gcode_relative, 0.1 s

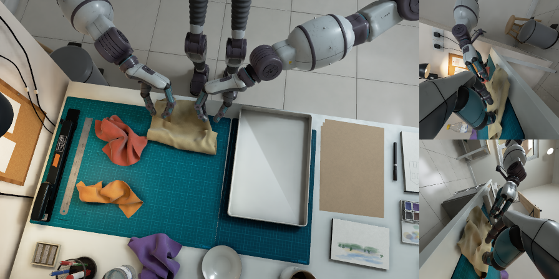R 551 -138 58, 68 13 -72, 0 98 18, 22, tips 21 37 153, 30 79 155, 6 80 155. L 546 39 60, 67 -13 -73, 1 99 -16, 18, tips 21 -39 153, 30 -77 155, 6 -78 155. Base. Camera 924 78 1038, -29 -3 -96, -14 99 1

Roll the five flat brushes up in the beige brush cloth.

T1 G91 G1 X-1.8 Y-0.3 Z1.9 A1.0 B3.1 C-2.0 S26.0
T1 M100 (thumb) -0.1 -1.1 0.0
T2 G91 G1 X-0.9 Y1.0 Z2.0 A-0.1 B3.1 C1.4 S21.9
T2 M100 (index) 0.0 -1.6 0.0
